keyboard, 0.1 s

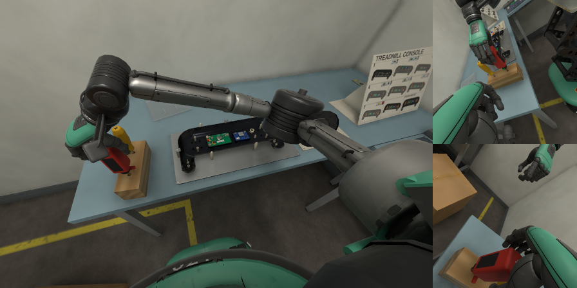R -262 325 220, -3 98 18, -99 0 -17, 66, tips 15 6 124, 21 87 125, 4 88 125, -12 88 122, -28 90 109. L -521 293 96, 0 100 -1, -87 0 -49, 16, tips 17 -25 107, 17 -68 108, 6 -43 74, -10 -41 66, -21 -39 59. Base. Head -15 47. Camera 515, 2 79 62, 100 -2 0

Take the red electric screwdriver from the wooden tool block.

L> x1
